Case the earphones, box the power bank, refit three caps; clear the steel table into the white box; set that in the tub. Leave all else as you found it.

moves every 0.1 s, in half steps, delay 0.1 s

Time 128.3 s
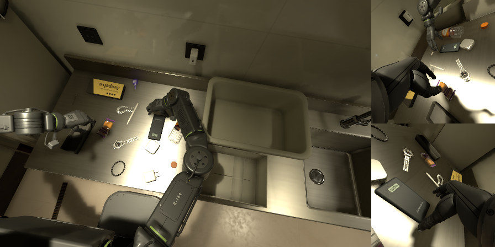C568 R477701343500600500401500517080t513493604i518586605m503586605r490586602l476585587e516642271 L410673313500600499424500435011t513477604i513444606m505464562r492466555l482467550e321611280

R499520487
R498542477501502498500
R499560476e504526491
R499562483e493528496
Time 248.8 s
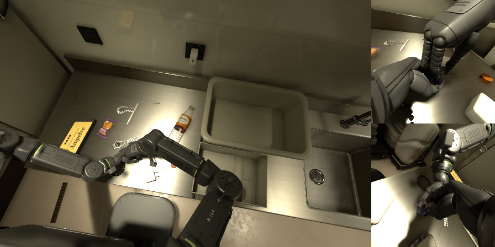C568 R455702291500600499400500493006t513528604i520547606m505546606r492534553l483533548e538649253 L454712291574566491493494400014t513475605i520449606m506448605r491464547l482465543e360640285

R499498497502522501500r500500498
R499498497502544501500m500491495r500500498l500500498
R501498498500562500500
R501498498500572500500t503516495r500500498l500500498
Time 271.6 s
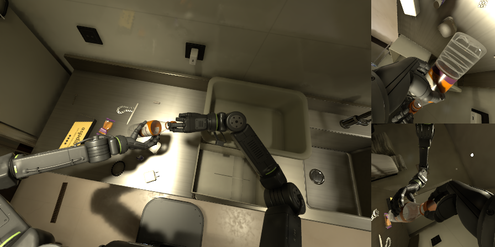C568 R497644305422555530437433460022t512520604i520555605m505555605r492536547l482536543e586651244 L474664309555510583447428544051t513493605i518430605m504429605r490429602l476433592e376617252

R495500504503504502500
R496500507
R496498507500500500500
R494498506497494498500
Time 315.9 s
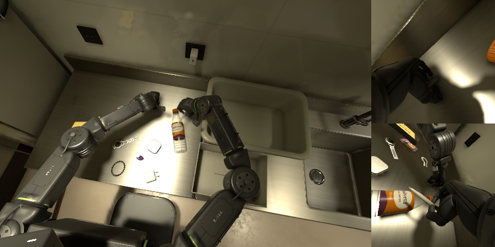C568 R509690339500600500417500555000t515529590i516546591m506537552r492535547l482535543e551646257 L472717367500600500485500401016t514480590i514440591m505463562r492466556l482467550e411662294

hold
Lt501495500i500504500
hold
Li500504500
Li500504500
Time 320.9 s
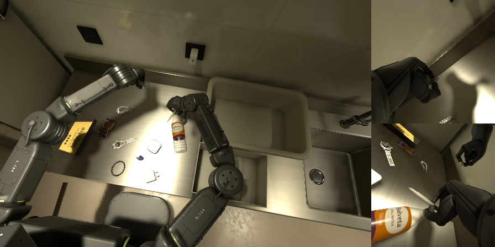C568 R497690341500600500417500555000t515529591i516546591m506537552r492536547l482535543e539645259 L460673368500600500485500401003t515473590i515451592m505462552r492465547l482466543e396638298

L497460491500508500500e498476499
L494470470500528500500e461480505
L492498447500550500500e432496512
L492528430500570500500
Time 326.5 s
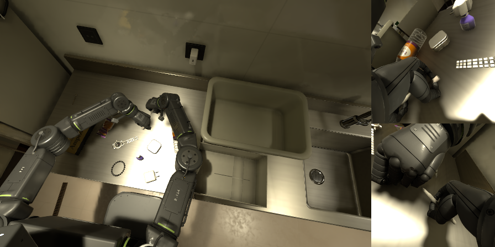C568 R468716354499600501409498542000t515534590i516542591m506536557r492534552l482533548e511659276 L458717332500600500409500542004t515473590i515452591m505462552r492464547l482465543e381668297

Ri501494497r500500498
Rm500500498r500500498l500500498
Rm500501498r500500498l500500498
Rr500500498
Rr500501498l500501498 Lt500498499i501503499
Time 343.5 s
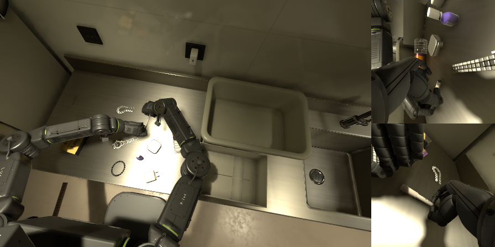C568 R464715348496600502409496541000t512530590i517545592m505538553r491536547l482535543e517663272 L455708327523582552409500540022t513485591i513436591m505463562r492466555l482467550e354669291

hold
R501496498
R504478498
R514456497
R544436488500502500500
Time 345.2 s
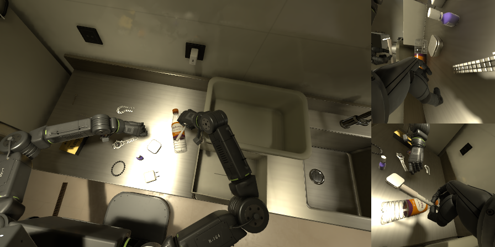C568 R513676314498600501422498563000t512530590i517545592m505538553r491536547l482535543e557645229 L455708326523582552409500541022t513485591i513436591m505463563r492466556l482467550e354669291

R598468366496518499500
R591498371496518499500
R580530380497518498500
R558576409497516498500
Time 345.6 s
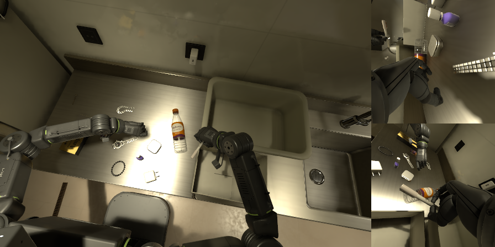C568 R529672294499600500429499570000t512530590i517545592m505538553r491536547l482535543e560643205 L455708326523582552409500541022t513485591i513436591m505463563r492466556l482467550e354669291

R538616439498514499500
R520646466
R509658482498506499500
R501650491
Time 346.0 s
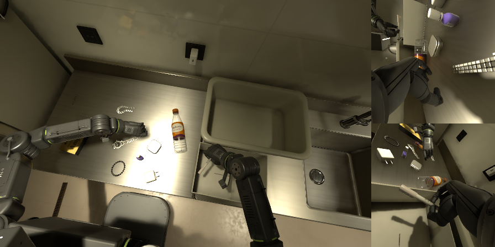C568 R535687285499600500434500575000t513530590i517545592m505538553r491536547l482535543e559642195 L455708326523582552409500541022t513485591i513436591m505463563r492466556l482467550e354669291

R499634494
R498602496
R498572496
R498540496
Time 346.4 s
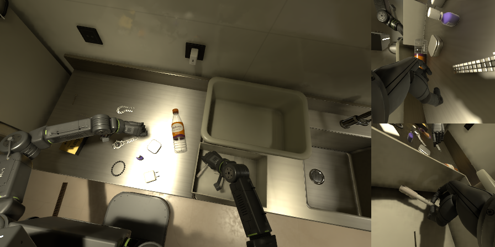C568 R536711284499600499435500576000t513530590i517545592m505538553r491536547l482535543e560645198 L455708326523582552409500541022t513485591i513436591m505463563r492466556l482467550e354669291

hold
R498504499
R498500499500500500500
hold
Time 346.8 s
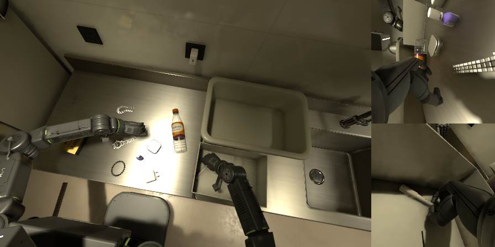C568 R536715284499600499435500576000t513530590i517545592m505538553r491536547l482535543e560646199 L455708326523582552409500541022t513485591i513436591m505463563r492466556l482467550e354669291

hold
R498498499
hold
Rt501505498i500495497
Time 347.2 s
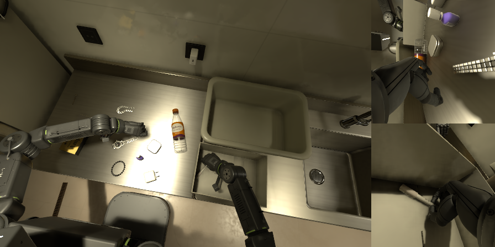C568 R536715284499600499435500576000t513530590i517545592m505538553r491536547l482535543e560646199 L455708326523582552409500541022t513485591i513436591m505463563r492466556l482467550e354669291

Rt501500500i500499500
Rt500499500i500501500
Rt500498500i500502500
Rt500498500
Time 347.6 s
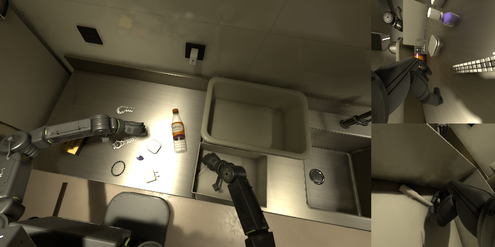C568 R536715284499600499435500576002t512528590i516546592m505538553r491536547l482535543e560646199 L455708326523582552409500541022t513485591i513436591m505463563r492466556l482467550e354669291

Rt500497500i500503500
Rt500492501i499510499m500499504r500498502l500499503
Rt501494500i499509499m500498506r500499502
Rt502498500m500498506r500498505l501498505
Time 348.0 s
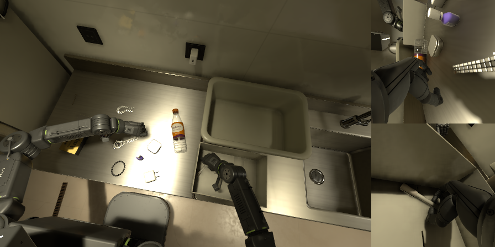C568 R536715284499600499435500576011t512522591i515554592m505537556r491535549l482534545e560646199 L455708326523582552409500541022t513485591i513436591m505463563r492466556l482467550e354669291

Ri499502500m500500505r500500504l500499503
Rm500500504r500500503l500500502
Rr500500502l500500501
R498482499m500500502l500500501
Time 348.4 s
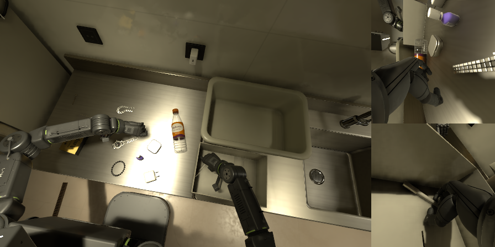C568 R536715284499600499435500576011t514523590i514556591m505536562r491535553l482534548e560646199 L455708326523582552409500541022t513485591i513436591m505463563r492466556l482467550e354669291

R498456499r500500502l500500501
R498422499l500500501
R498392499
R490370501500504500500r500499501l501500501
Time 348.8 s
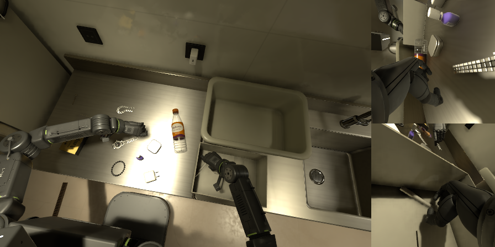C568 R536707284499600499435500576011t514523590i514556591m505536562r491535555l481533549e560644197 L455708326523582552409500541022t513485591i513436591m505463563r492466556l482467550e354669291

R477362502500512500500
R454370508500520500500
R425386515500526500500l500499501
R396408522500528500500
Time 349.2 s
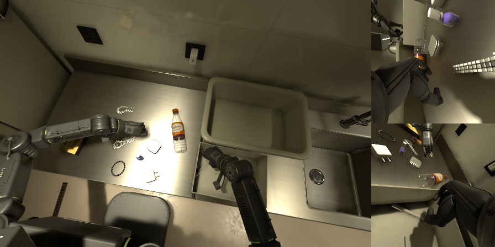C568 R532686285499600499440500580011t514523590i514556591m505536562r491534555l482533550e559642194 L455708326523582552409500541022t513485591i513436591m505463563r492466556l482467550e354669291

R376430528500528500500e506504567
R365450530502528501500e505506590
R362464531503528499500e500504605 Le500496500
R374476527502526501500e495504609
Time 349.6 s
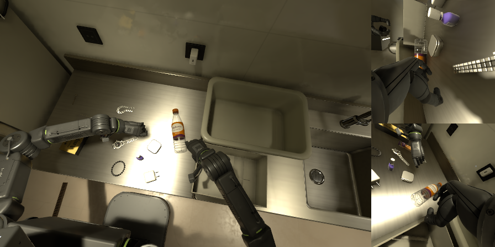C568 R510675290500600499455501589011t514523590i514556591m505536562r491534555l482533550e560643207 L455708326523582552409500540022t513485591i513436591m505463563r492466556l482467550e355669291

R396486522502522501500e491502597
R426492513502516501500
R457496507
hold
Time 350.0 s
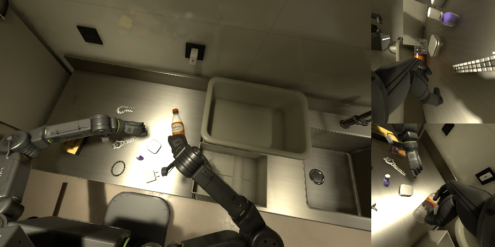C568 R497673293500600500464500593011t514523590i514556591m505536562r491534555l482533550e559643219 L455708327523582552409500541022t513485591i513436591m505463563r492466556l482467550e354669291

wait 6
R498500499
hold
hold
L493488503493486503500t501496500i501505500
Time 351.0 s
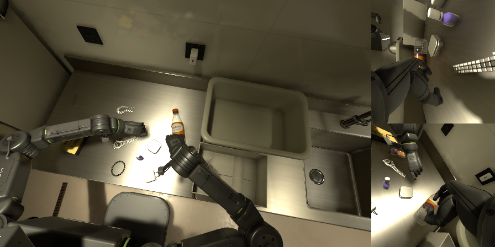C568 R495673293500600500465500594011t514523590i514556591m505536562r491534555l482533550e558643221 L455708326523582552409500541022t513485591i513436591m505463563r492466556l482467550e354669291

L488478504487472506500
L484470506482460509500i501505500
L483466508478456512500t500497500i500504500
L483464511478454512500
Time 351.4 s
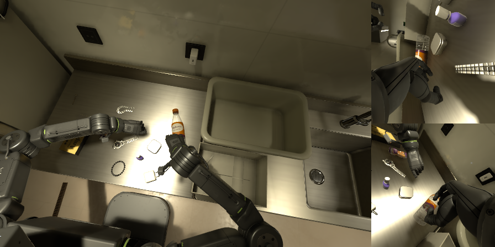C568 R495673293500600500465500594011t514523590i514556591m505536562r491534555l482533550e558643221 L454705327515586549405500530017t514481591i514441591m505463563r492466556l482467550e355667292

L482464512478454512500t500498500
L481468511478454512500t500501500
L478468512478454507500t500499499i500504499m500500499r500500499l500500499
L477470513481452504500t500499500i500501500m499500500r499500500l500500499
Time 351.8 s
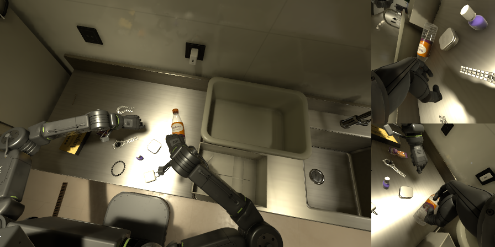C568 R495673293500600500465500594011t514523590i514556591m505536562r491534555l482533550e558643221 L450700329498592540400496505013t514479591i514443591m505463563r492466556l482467550e357664294

L475472517483452501500t500498499i500502499r500500499
L471476519485450497500t501499500i500498500r500500501l500500501
L467480521490450493500
L464482522493450488500t500500501i500499501
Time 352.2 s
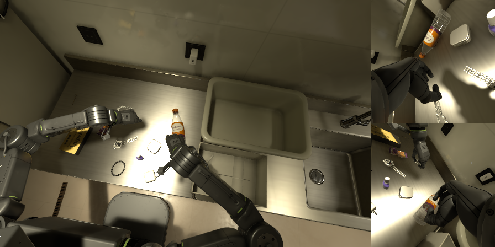C568 R495673293500600500465500594011t514523590i514556591m505536562r491534555l482533550e558643221 L446696331488595528402494479011t514478590i515445591m505464562r492466555l482467550e358662295

L464486522497450486500
L463488523499452483500
L462492525502452482500e472506488
L462492525503452481500
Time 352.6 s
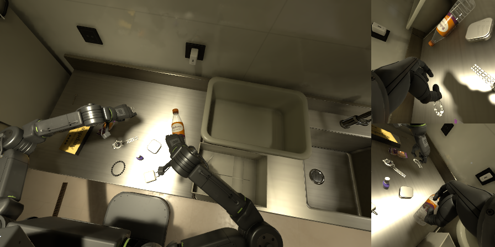C568 R495673293500600500465500594011t514523590i514556591m505536562r491534555l482533550e558643221 L440694335488597521413500450011t514478591i515444592m505464562r492466556l482467551e353663293

L462494525504452479500
L462494525504452479500
L460494524506452480500
L460494524505452482500
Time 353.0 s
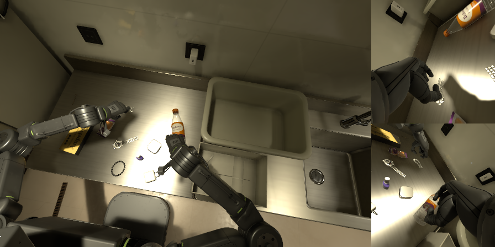C568 R495673293500600500465500594011t514523590i514556591m505536562r491534555l482533550e558643221 L434693339494598520431511429011t514478591i515444592m505464562r492466556l482467551e349665291

L460494524505452482500
L460494524505452482500
L460496524505452482500e487500494
L458496523505450482500e484482499
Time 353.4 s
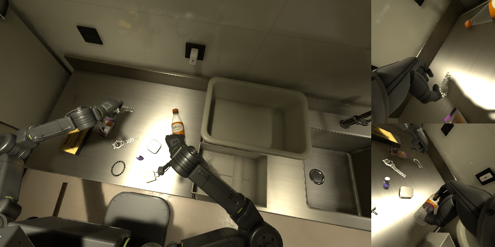C568 R495673293500600500465500594011t514523590i514556591m505536562r491534555l482533550e558643221 L428692344499598522453518413011t514478591i515444592m505464562r492466556l482467551e347667289

L457496522504450483500e483466503
L454496522503450485500e487460506
L454498522502450487500e488456507
L451500523501450488500e494456508
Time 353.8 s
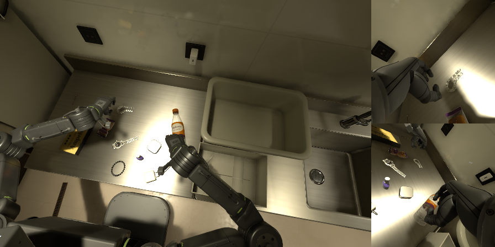C568 R495673293500600500465500594011t514523590i514556591m505536562r491534555l482533550e558643221 L421692348501597523481523405011t514478591i515444592m505464562r492466556l482467551e344661289

L450502522501450488500e498446511
L448504521499448490500e503428514
L448504521498448492500e511408517
Re501496503 L443504520499448494500e516398515
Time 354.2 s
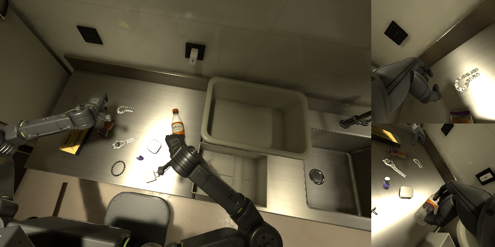C568 R495673293500600500465500594011t514523590i514556591m505536562r491534555l482533550e558643221 L415692351501597524506524403011t514478591i515444592m505464562r492466556l482467551e344654291

L442504522499448494500e524400514
L441504521496448495500e527412510
L441502521496446495500e531424508
L441502521496446495500e536432507
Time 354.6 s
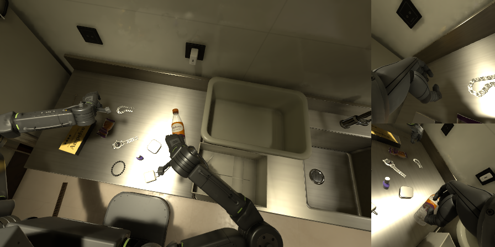C568 R495673293500600500465500594011t514523590i514556591m505536562r491534555l482533550e558643221 L405694355498597522537521410011t514478591i515444592m505464562r492466556l482467551e347636293

L441502521496448495500e539440507
L441504521496448495500e539452507
L441504521496448495500e534466506
L441506521496448495500e536474507
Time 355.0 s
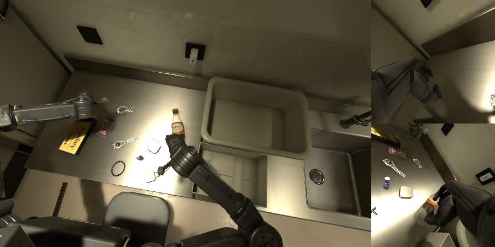C568 R495673293500600500465500594011t514523590i514556591m505536562r491534555l482533550e558643221 L395695358495598519563518424011t514478591i515444592m505464562r492466556l482467551e353627294

L439510520496448495500e533484508
L436512520494448494500e533486508
L433516518493448493500e532490507
L427520519491450492500e523506508
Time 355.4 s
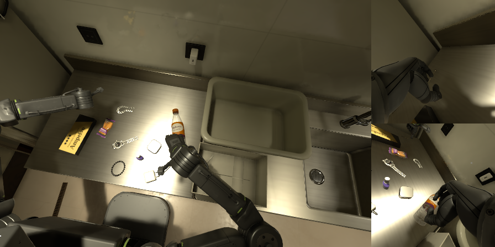C568 R495673293500600500465500594011t514523590i514556591m505536562r491534555l482533550e558643221 L385697362494599514582513445011t514478591i515444592m505464562r492466556l482467551e358625295

L423524518491450492500e513524509
L417530520489450491500e508538510
L413534519488452489500e508542510
L414534517488454489500e517542514
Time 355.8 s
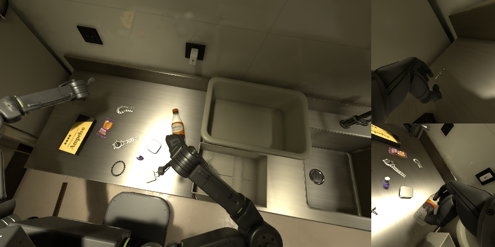C568 R495673293500600500465500594011t514523590i514556591m505536562r491534555l482533550e558643221 L373701365496600507595506470011t514478591i515444592m505464562r492466556l482467551e359629296

L423532514488460489500e518544512
L446522510493472493500e518532509
Le512522508
hold
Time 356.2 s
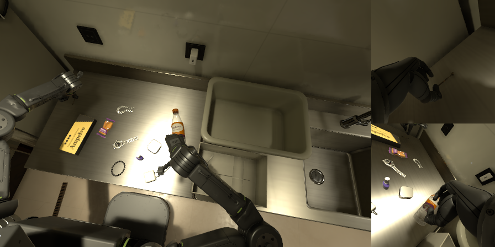C568 R495673293500600500465500594011t514523590i514556591m505536562r491534555l482533550e558643221 L362706367500600500599500490011t514478591i515444592m505464562r492466556l482467551e361634298

L497500498500498500500
hold
hold
L499522509
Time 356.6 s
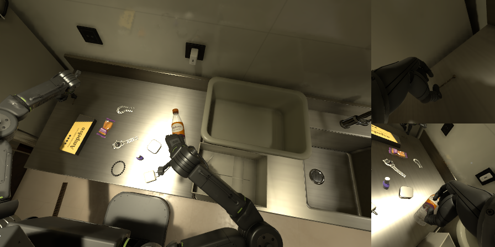C568 R495673293500600500465500594011t514523590i514556591m505536562r491534555l482533550e559643221 L361706367501600500600499492011t514478591i515444592m505464562r492466556l482467551e361634298

L499542519
L499560519
L498562513
L498546503
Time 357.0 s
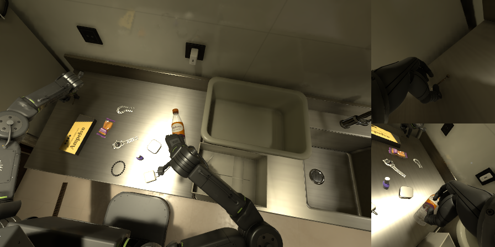C568 R495673293500600500465500594011t514523590i514556591m505536562r491534555l482533550e558643221 L361714370501600500600499492011t514478591i515444592m505464562r492466556l482467551e366642299

hold
L499508497
hold
hold
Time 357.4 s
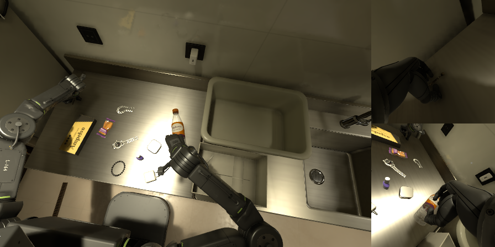C568 R495673293500600500465500594011t514523590i514556591m505536562r491534555l482533550e558643221 L361717370500600500600500492011t514477591i515444591m505464562r492466556l482467551e367645299

hold
Lt500500499
Li499499500
Li499499501
L499500497
hold
Lt500500501
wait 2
Lt500495500i500504501m501500500
hold
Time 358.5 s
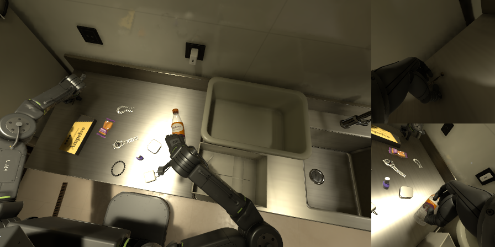C568 R495673293500600500465500594011t514523590i514556591m505536562r491534555l482533550e558643221 L361717370500600500600500491010t514477591i514444591m505464562r492466556l482467551e367645299

Li500505500
L499500497i501505500
Li500505500
Lt500499500i500504500
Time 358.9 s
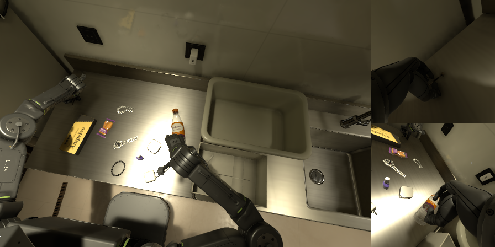C568 R495673293500600500465500594011t514523590i514556591m505536562r491534555l482533550e558643221 L361717370500600500600500491003t514472590i515450591m506464562r492466556l482467551e367645299

Lt500498500i500504501
Lt500497500i500504501
Lt500496500i500504500
Lt500496500i500504500
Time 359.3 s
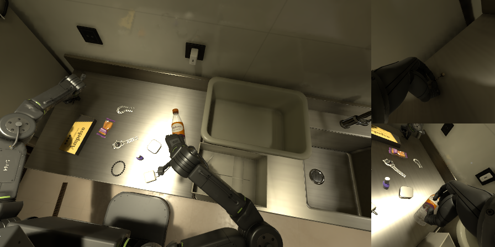C568 R495673293500600500465500594011t514523590i514556591m505536562r491534555l482533550e558643221 L361717370500600500600500491000t514470591i516455592m506464562r492466556l482467551e367645299

Lt500496500
Lt500500499i500501499r500500499
Lt501499498i501502498m500500498r500500498l500500498
Lm500500497r500500497
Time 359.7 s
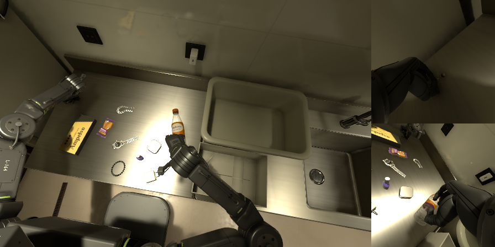C568 R495673293500600500465500594011t514523590i514556591m505536562r491534555l482533550e558643221 L361717370501600500600500491000t514469590i516456591m506464562r492466555l482467550e367645299

Lt501497499i501503499
Li500503499m500500497r500500498l501500498
Lr500500498
hold
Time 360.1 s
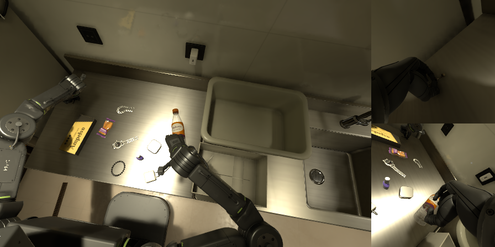C568 R495673293500600500465500594011t514523590i514556591m505536562r491534555l482533550e558643221 L361717370500600500600500491000t515469590i516456592m506463558r492466552l482467548e367645299

Lr500499498l500499499
hold
hold
L499492497
L498484496
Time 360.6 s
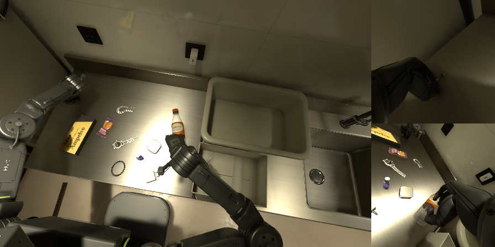C568 R495673293500600500465500594011t514523590i514556591m505536562r491534555l482533550e558643221 L361717370500600500600500491000t515469590i516456592m506463558r492465551l482466546e367645299

L501474496
L503466495
L510458492
L518452488501504503500
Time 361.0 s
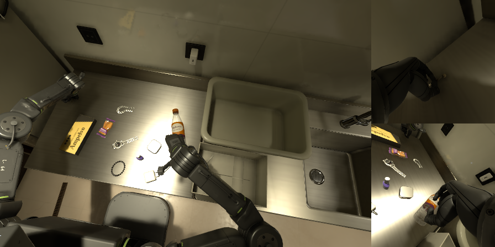C568 R495673293500600500465500594011t514523590i514556591m505536562r491534555l482533550e558643221 L362713370500600500600500491000t515468590i516456592m506463558r492465551l482466546e366642299

L534448482504514505500
L552448472507524507500e487434491
L568448466509534508500e487428487
L579448461511542509500e493426486
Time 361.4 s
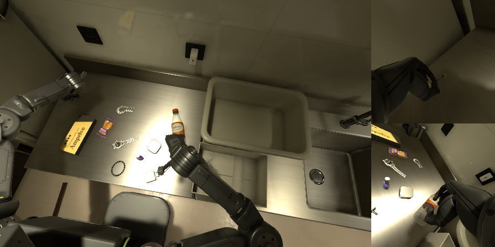C568 R495673293500600500465500594011t514523590i514556591m505536562r491534555l482533550e558643221 L369704367497600504598504481000t515468590i516456592m506463558r492465551l482466546e363631298

L580450459512546511500
L581452458512548511500
L578458458511548509500
L573462455509548508500
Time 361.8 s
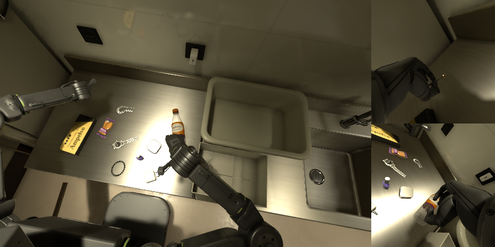C568 R495673293500600500465500594011t514523590i514556591m505536562r491534555l482533550e558643221 L380698362493599511591511459000t515468590i516456592m506463558r492465551l482466546e362623296

L568468456507548507500e501456484
L561470454506550506500
L559472455504550505500
L557474454501550506500
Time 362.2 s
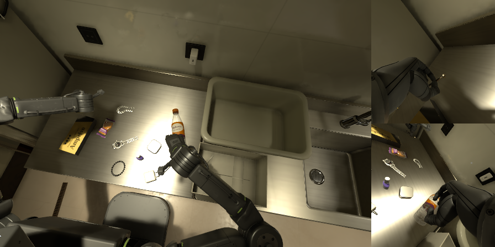C568 R495673293500600500465500594011t514523590i514556591m505536562r491534555l482533550e558643221 L392692355493598517576517437000t515468590i516456592m506463558r492465551l482466546e361615293

L557476454501550506500
L557476454501550506500e496470485
L557476454504550505500e496470485
L557476454504550505500e496472485
